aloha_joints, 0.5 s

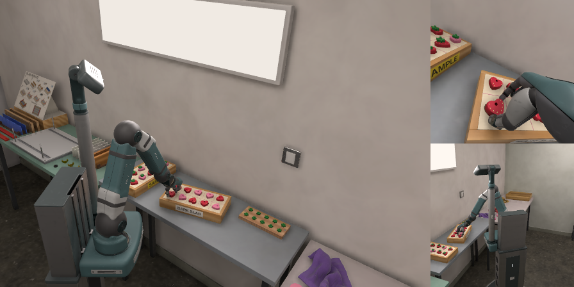R joints -61 16 135 -10 24, 258 423 69, -17 20 -96, 74 67 0, 24, tips 15 20 124, 15 73 126, 7 45 64. Torso joints 594. Camera 366 -966 1081, 6 89 -46, 100 -4 6
[-1.073, 0.271, 2.350, -0.173, 0.424, 0.25, 0.015, 0.020, 0.124, 0.015, 0.073, 0.126, 0.007, 0.045, 0.064, 0.594]

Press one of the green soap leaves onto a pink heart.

[-1.084, 0.164, 2.284, 0.036, 0.235, 0.30, 0.015, 0.017, 0.124, 0.015, 0.077, 0.126, 0.007, 0.043, 0.072, 0.594]
